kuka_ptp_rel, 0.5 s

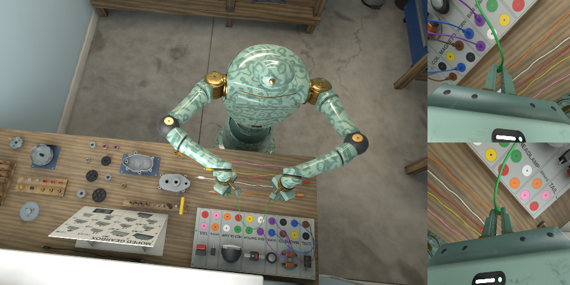R joints 117 39 -102 102 117 -85 30, 555 -149 140, 26 15 -95, 83 -55 14, 11. L joints 119 25 -105 95 117 -80 33, 566 71 140, 27 -14 -95, -83 -53 -16, 11. Torso joints 267. Base. Camera 800 -202 1477, -34 -2 -94, -7 100 1

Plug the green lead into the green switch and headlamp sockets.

R: PTP_REL {A1 -9.06, A2 -3.45, A3 8.00, A4 -14.90, A5 -8.67, A6 16.69, A7 -7.14}
R: GRIP(0.0)
L: PTP_REL {A1 -8.25, A2 -5.81, A3 6.76, A4 -16.30, A5 -10.39, A6 15.35, A7 -2.14}
L: GRIP(0.0)
